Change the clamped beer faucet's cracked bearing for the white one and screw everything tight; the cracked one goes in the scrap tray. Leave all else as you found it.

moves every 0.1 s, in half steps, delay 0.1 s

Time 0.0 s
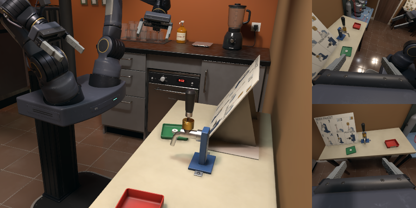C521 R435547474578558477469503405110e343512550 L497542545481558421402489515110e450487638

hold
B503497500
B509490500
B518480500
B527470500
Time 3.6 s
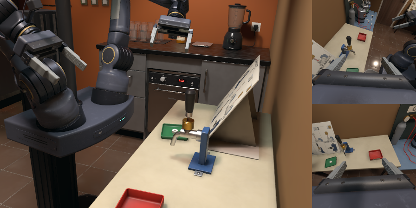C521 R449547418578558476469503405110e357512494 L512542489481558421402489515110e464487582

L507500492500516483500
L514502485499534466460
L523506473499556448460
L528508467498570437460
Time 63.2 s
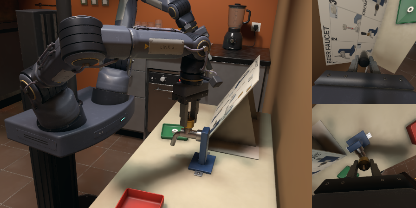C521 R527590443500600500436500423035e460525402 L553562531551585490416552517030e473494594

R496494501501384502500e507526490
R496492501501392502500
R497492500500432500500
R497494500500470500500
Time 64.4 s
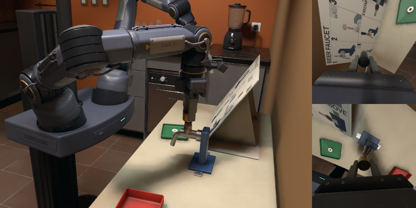C521 R527584443500600500523500403035e461529401 L553562531551585490416552517030e473494594

R491440482500504500500
R481456461500506500500
R468480429500510500500
R456504408500512500500e435502456
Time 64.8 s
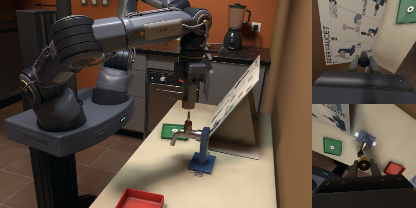C521 R525573437500600500520500402035e458524401 L553562531551585490416552517030e473494594

R453520400500514500500
R455534406500516500500
R463560423500516500500
R473586443500516500500
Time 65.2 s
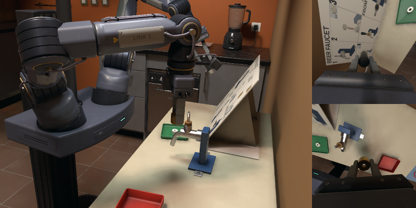C521 R515579418500600500510500400035e443525392 L553562531551585490416552517030e473494594

R485602469500516500500e487544472
R492610489500516500500e502552476
R497608500500514500500e511552482
R498604501500512500500e513546488
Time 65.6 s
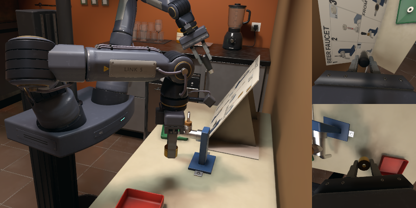C521 R513600412500600500499500400035e439533386 L553562531551585490416552517030e473494594

R498592501499512498500e513542490
R500568503499510498500e512536493
R498546501
R498530501500504500517
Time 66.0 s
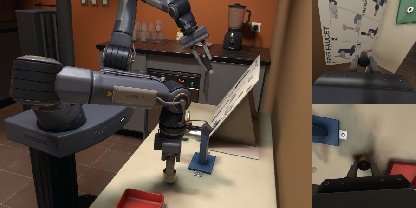C521 R513618412500600500491500400035e441542384 L553562531551585490416552517030e473494594

R498514501
hold
hold
hold
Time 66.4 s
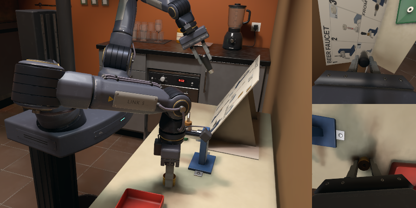C521 R513621412500600500490500401039e442544384 L553562531551585490416552517030e473494594

hold
hold
hold
R498478501
R498454501
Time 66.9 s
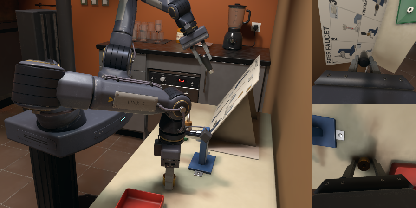C521 R513621412500600500490500401052e442544384 L553562531551585490416552517030e473494594

R500428510500500493500
R503414520498500487500e478456507
R504408539498502477500e472452509
R509410553496504468490e467448512
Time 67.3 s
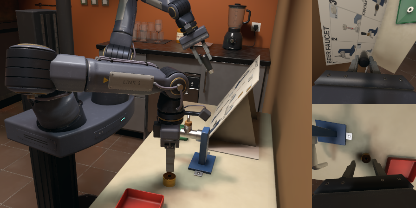C521 R513606415506600499489500401052e439536385 L553562531551585490416552517030e473494594

R510410560495504464500e466446515
R510412564497504462500
R511424572497504462500
R512440580497502462500
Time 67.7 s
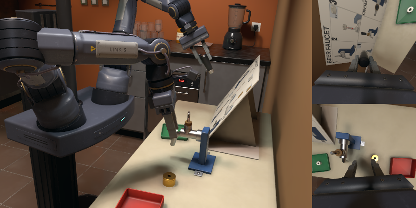C521 R516588427531595495486500401042e432525388 L553562531551585490416552517030e473494594

R522468583497502465500e519472523
R534496572499502471500e544492519
R541518545500502483500e553512511
R540528513500500493500
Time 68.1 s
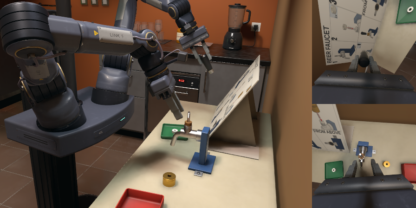C521 R522583443551585492485500401042e435519393 L553562531551585490416552517030e473493594

R533528498
R524520495
R513512498
hold
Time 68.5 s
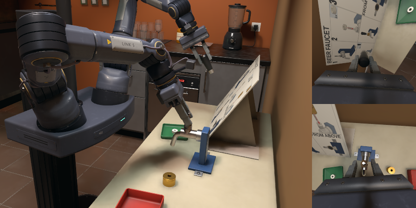C521 R528589442552585492485500401042e443523393 L553562531551585490416552517030e473494594

hold
hold
R497498500500500500470
hold
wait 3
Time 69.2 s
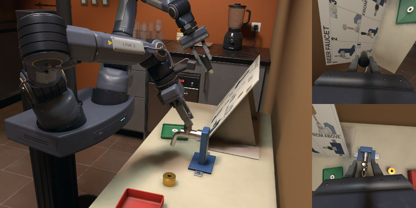C521 R529589442553585492485500401041e443523393 L553562531551585490416552517030e473494594

hold
hold
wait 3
R498486501
R498472501
